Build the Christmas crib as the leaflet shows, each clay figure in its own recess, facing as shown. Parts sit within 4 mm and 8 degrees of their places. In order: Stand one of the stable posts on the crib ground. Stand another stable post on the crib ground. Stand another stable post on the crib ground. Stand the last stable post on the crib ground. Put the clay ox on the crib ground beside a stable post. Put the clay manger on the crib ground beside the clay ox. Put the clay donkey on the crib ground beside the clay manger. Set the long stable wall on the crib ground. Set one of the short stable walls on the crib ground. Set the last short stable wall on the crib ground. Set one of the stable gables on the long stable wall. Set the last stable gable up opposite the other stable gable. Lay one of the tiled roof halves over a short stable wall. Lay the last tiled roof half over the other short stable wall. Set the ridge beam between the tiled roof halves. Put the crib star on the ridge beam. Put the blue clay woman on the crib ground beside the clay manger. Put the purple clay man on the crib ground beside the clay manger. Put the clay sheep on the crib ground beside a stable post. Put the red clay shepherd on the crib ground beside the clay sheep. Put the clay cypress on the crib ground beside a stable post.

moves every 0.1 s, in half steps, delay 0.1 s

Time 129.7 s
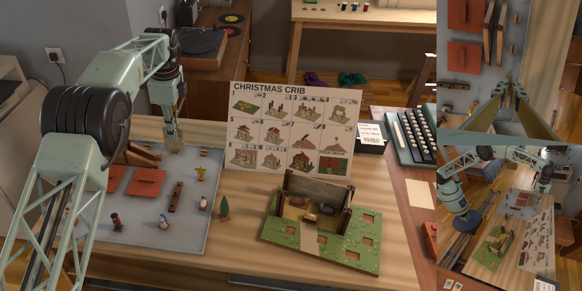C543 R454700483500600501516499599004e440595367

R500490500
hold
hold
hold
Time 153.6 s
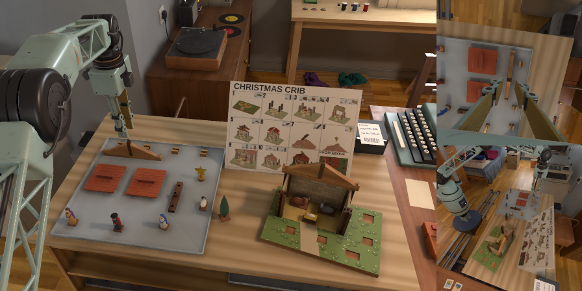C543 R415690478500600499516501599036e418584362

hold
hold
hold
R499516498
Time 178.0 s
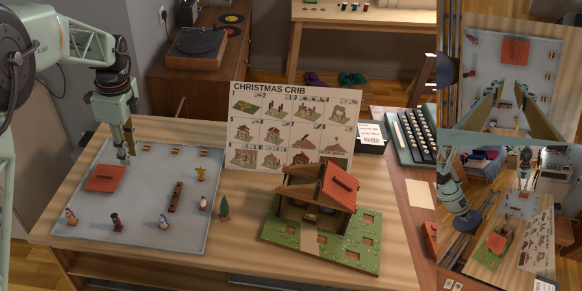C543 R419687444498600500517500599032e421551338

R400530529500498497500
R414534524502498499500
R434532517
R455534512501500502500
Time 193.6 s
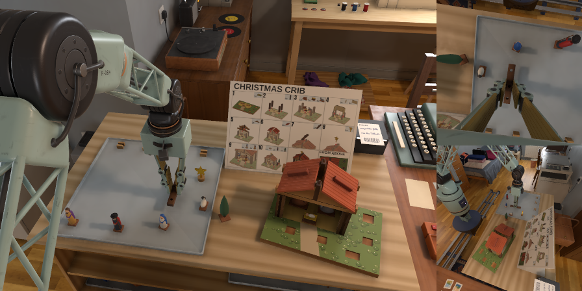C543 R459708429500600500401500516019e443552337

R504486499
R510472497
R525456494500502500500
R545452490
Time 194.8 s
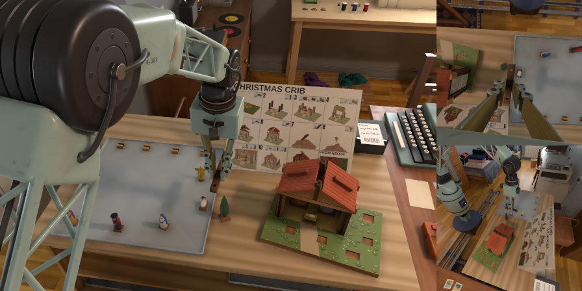C543 R499682420499600501403499525019e462543322

R605460479499508498500
R607462481499508498500
R609462484500508497500
R609464484500508497500
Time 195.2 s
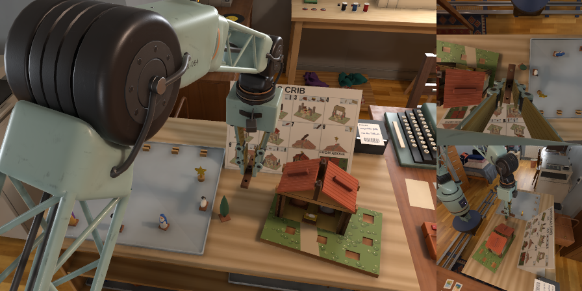C543 R519675417499600500405499530019e470544320

R609464484500508497500
R608466487500506497500
R608466487498504497500
R607470488
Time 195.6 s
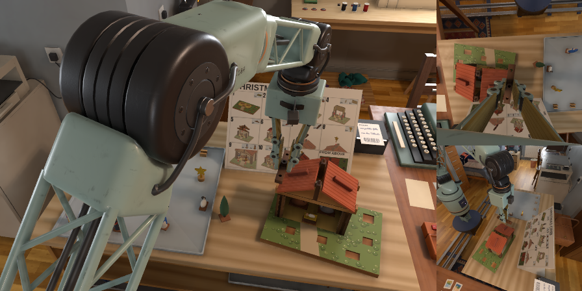C543 R544666414499600500406499535019e484549318

R598476490500502497500
R583484493
R559494497
R539504499
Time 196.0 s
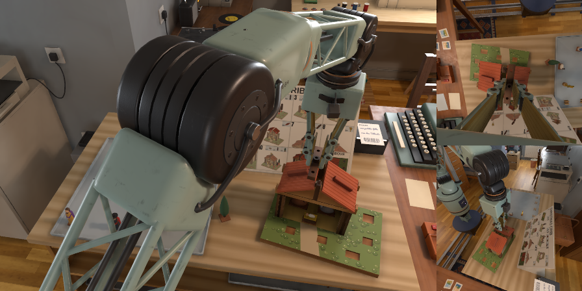C543 R560662412499600501407499536019e492554318

R519514499
R506518498
R500514500
hold
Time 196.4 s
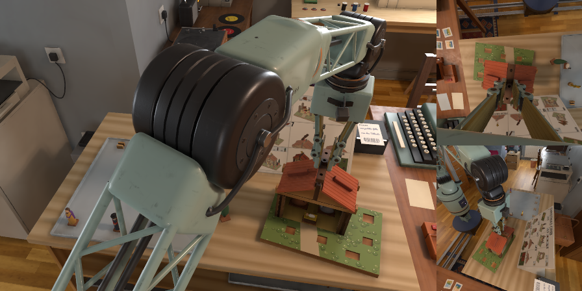C543 R564666412500600500407500536019e495556319

hold
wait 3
R500502500
R500506500
R500510500
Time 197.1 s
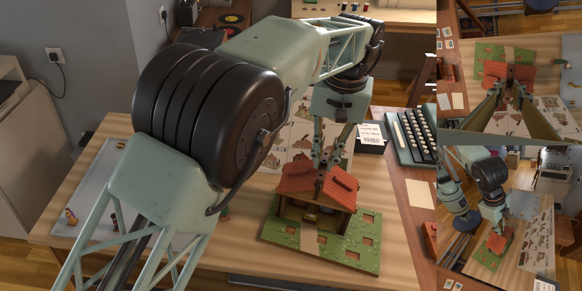C543 R564666412500600501407500536019e495557319

R500512500
R500512500
R499512498
R499512498
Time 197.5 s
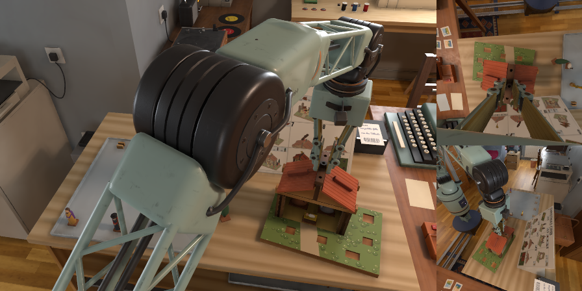C543 R564668412500600501407500536019e495557319

R500512500
R501512502
R500508500
hold
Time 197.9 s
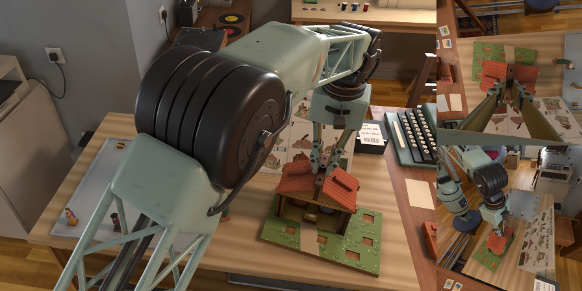C543 R564670412500600501407500536019e495557319

hold
R500500500
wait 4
R500500500500500500513
hold
hold
hold
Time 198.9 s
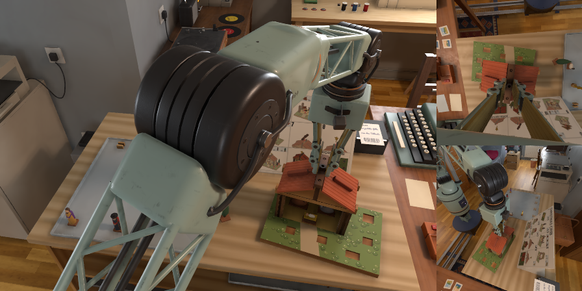C543 R564670412500600501407500536022e495557319

hold
hold
R500492500
R500478500
R500464500
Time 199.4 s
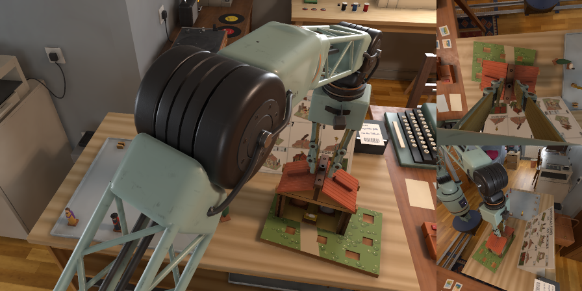C543 R564669412500600501407500536032e495557319

R498456501
R489456505500502500500
R470456514500506500500
R448464520498514501492
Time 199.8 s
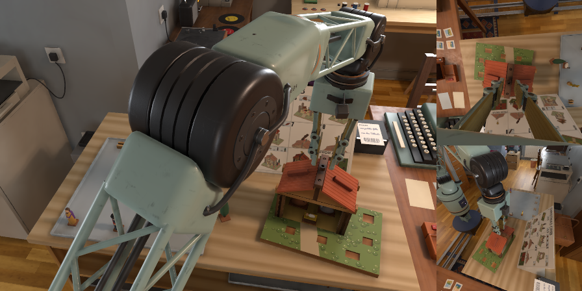C543 R562660412500600501407500537032e492554318

R429472528498524501500
R418484536500534500500
R410496539500538500500
R410508539498540501500
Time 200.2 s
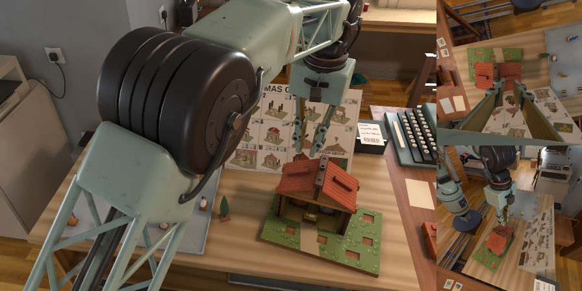C543 R550655417500600501414500551024e486551319

R413518540500540503500
R413524540500540503500
R413528540501540502500
R413532540501540502500
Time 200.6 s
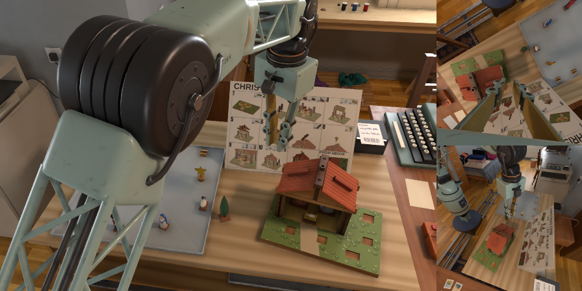C543 R529659426501600500435501576024e474550325

R414534538501540502500
R416534537501540502500
R416538537501540502500
R416540537501540502500
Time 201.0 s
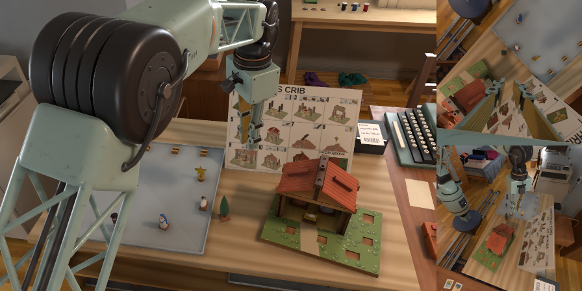C543 R514665433501600500456501590024e468551328

R419542538501540502500
R419544538501540502500
R419548535501538502500
R425554533501538502500
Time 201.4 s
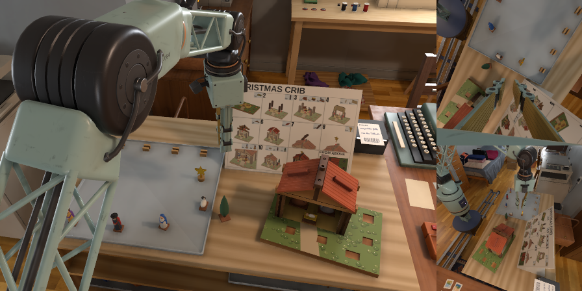C543 R497674441501600499484501599024e460554335

R432560531501538502500
R442564526502532503500
R458566520504520502500
R476560512503510500500
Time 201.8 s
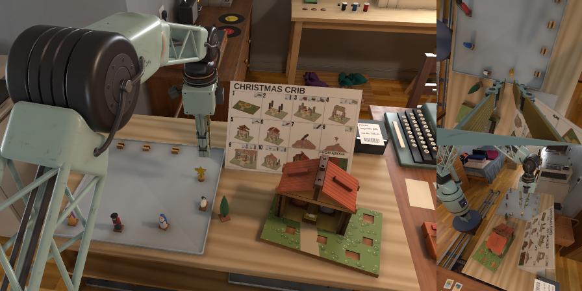C543 R482686447501600499511501599024e453560341

R489548505501504502500
R497534500
R502518499
hold
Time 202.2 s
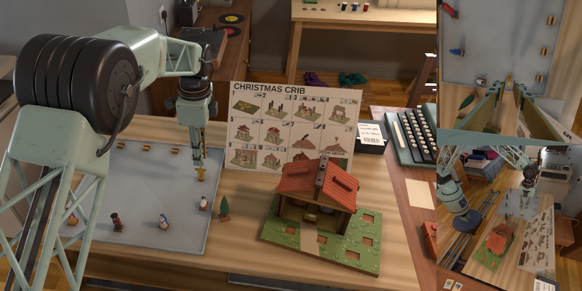C543 R479697449500600499515501599024e453564345

hold
hold
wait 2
R498500501
hold
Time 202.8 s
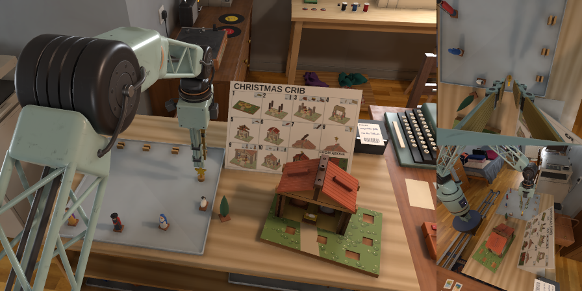C543 R479697449500600500515500599024e453564345

hold
hold
R500514500
R500532500502500499500
R500550500
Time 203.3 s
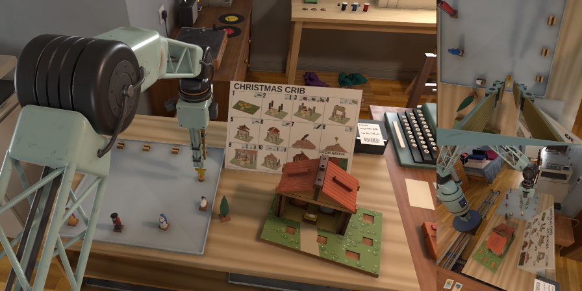C543 R479698449500600500515500599024e453564345

R499554498
R500546500
R500532500
R500514500
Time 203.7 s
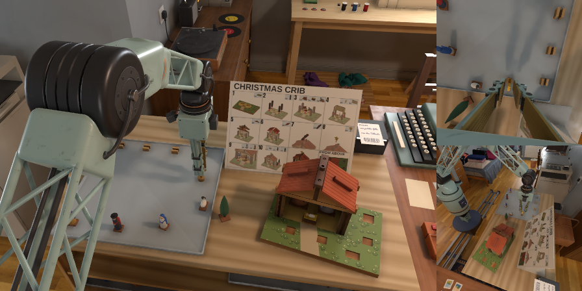C543 R479708449500600500515500599024e453568348

R500508500
R500504500
hold
R500500500500502500476
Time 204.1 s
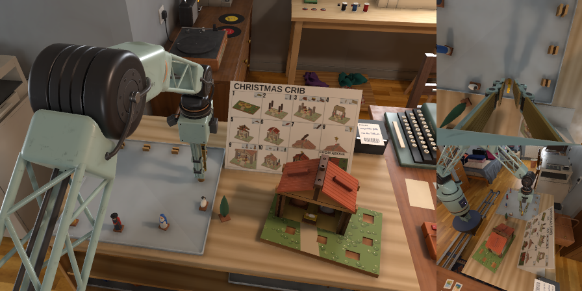C543 R479710449500600500515500599024e453569348

hold
R500500500500500500500
hold
hold
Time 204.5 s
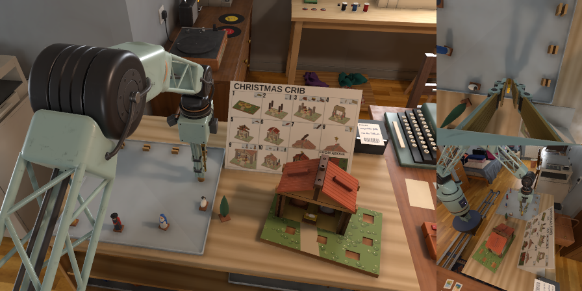C543 R479710449500600500516500599010e453569348

hold
hold
R500492500
R500484500
R500472500
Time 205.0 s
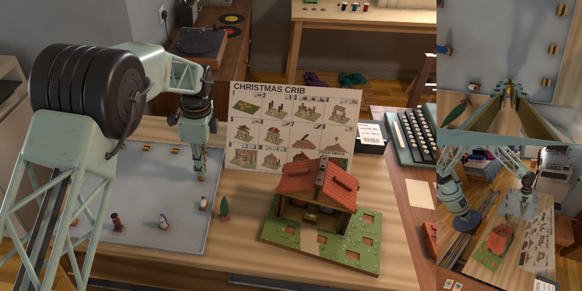C543 R479710449500600500516500599006e453568348

R500466500
R500468500
R500478500
R500490500
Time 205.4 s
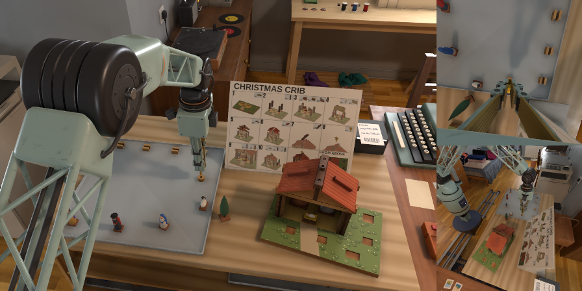C543 R479704449500600501516499599006e453565346

hold
hold
hold
R503486498
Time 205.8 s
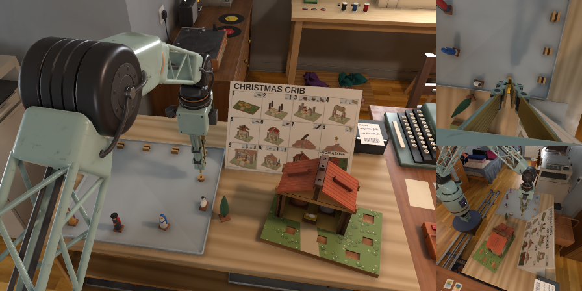C543 R479702449500600500516500599006e453565346

R509470496
R525452487500502500500
R542444480
R563438468498504501500
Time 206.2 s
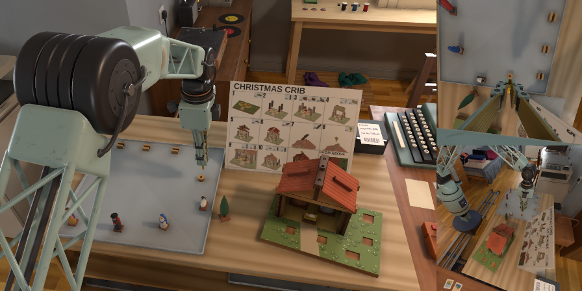C543 R483694447501600501517499599006e455561342

R578436462498506501500
R588438458498508501500
R591442455498508501500
R594446456497508500500
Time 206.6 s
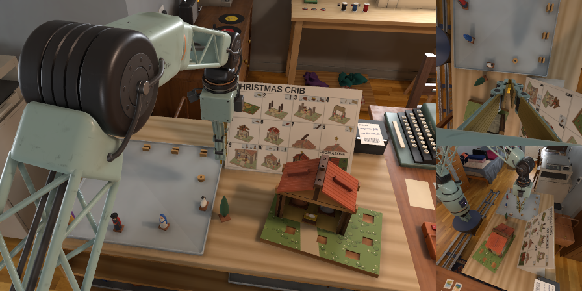C543 R498683440499600501521499598006e461556336

R594448456499508498500
R596450456498508497500
R595450455498508497500
R596452456499508498500
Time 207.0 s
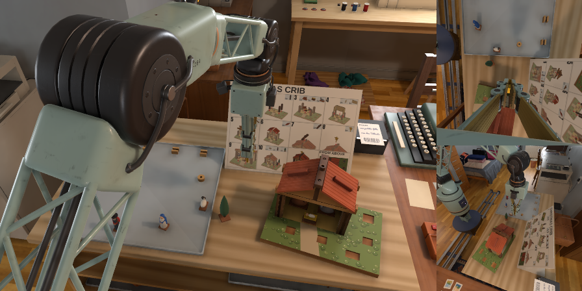C543 R520670429500600501527499596006e472551327

R599456457499508498500
R600456458497508500500
R600458458497508500500
R600460458499506498500
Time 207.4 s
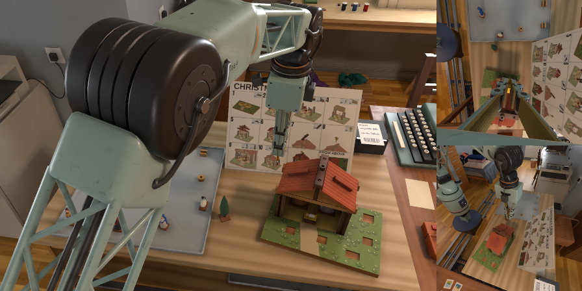C543 R538662422499600500532500595006e479551322

R597462461499506498500
R589468466
R576478473
R554490479499502496500
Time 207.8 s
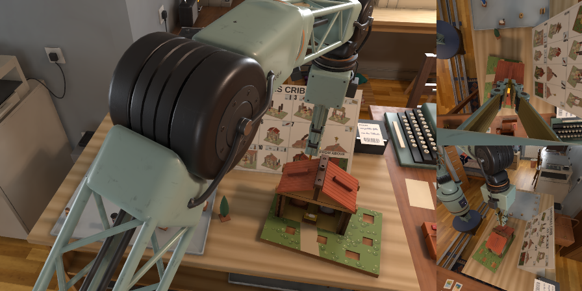C543 R557655414498600500535500594006e490553318

R534502486
R515512494
R507518500
R501514502
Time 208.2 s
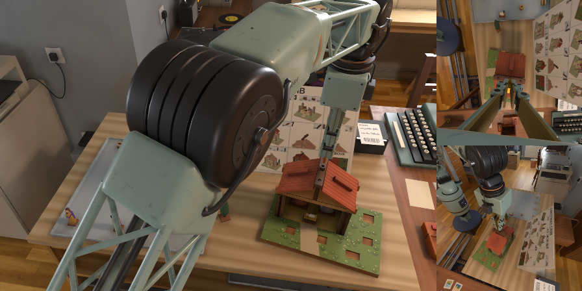C543 R564655411500600500536500593006e494555317

hold
hold
hold
hold
R499504498
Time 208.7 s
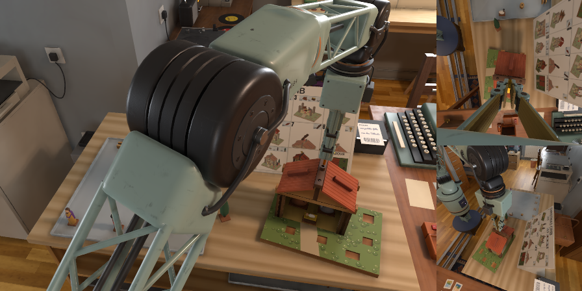C543 R564656412500600500536500593006e494555318

R497510500
R498512501
R500512500
R500512500
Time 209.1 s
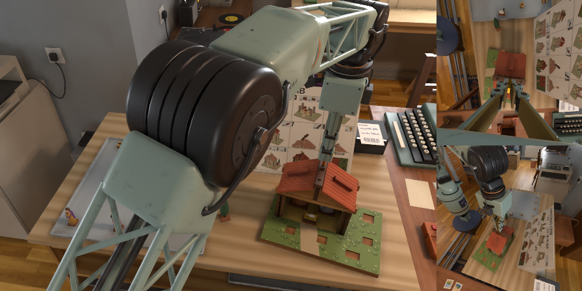C543 R564658412500600500536500593006e494555318

R499512498
R500512500
R500510500
hold
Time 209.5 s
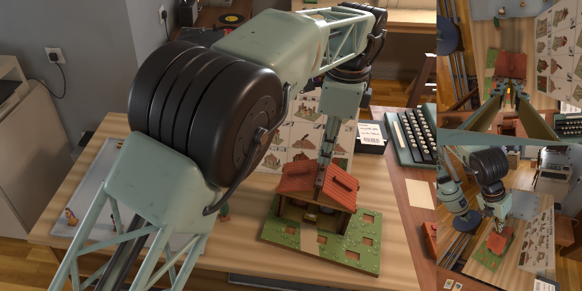C543 R564661411500600500536500593006e494556318

R500500500
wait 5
R500500500500500500513
hold
hold
hold
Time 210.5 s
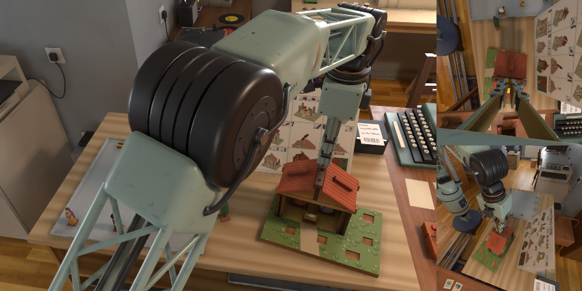C543 R564661411500600500536500593009e494556318

hold
R500488500
R500470500
R500452500
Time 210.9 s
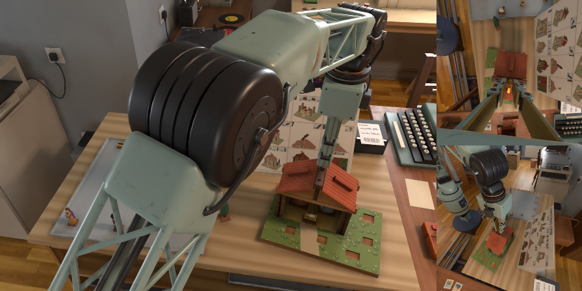C543 R564660411500600500536500593019e494555318

R497444500
R490448500500498500500
R478454496500496500520
R457464494500492500500
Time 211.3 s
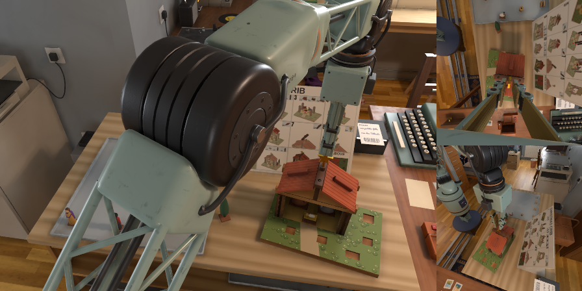C543 R562649411501600500535499594019e491552316

R433468491502486499500
R410474487503476498500
R398484484505466497500
R392498483505462497500
